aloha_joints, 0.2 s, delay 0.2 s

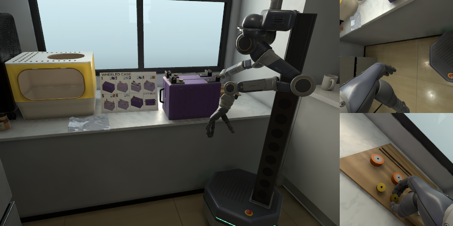R joints 72 49 -98 43 35 -24 43, 483 -550 701, 0 0 -100, 80 -60 0, 20, tips 15 30 123, 24 65 125, 6 65 125, -10 40 62, -21 40 55. L joints -13 -57 17 129 0 -63 -1, 128 305 812, -44 26 -86, -90 -4 44, 96, tips 15 12 123, 21 -106 124, 4 -106 125, -13 -107 122, -28 -104 102. Torso joints 638. Base. Camera -150 1357 1392, 44 -80 -41, -87 -50 3
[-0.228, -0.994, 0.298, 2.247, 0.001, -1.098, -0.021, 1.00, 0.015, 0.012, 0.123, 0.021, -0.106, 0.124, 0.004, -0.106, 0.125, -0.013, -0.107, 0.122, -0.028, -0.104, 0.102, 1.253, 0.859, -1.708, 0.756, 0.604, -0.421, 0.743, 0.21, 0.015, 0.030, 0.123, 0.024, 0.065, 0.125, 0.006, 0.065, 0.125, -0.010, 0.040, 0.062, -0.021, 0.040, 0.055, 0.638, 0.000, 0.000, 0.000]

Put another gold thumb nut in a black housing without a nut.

[-0.228, -0.994, 0.298, 2.248, 0.001, -1.098, -0.021, 1.00, 0.015, 0.012, 0.123, 0.021, -0.106, 0.124, 0.004, -0.106, 0.125, -0.013, -0.107, 0.122, -0.028, -0.104, 0.102, 1.297, 0.888, -1.728, 0.840, 0.598, -0.472, 0.761, 0.05, 0.015, 0.040, 0.121, 0.023, 0.060, 0.123, 0.006, 0.059, 0.123, -0.009, 0.041, 0.057, -0.021, 0.041, 0.052, 0.638, 0.000, 0.000, 0.000]
